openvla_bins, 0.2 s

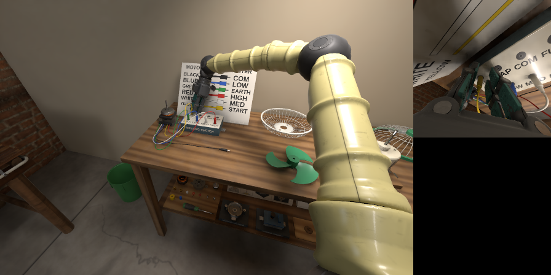R -57 -155 916, -31 82 49, 32 57 -75, 25. Head -21 37. Camera 510, 0 -80 -61

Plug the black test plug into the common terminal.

133 117 121 128 129 127 68 128 128
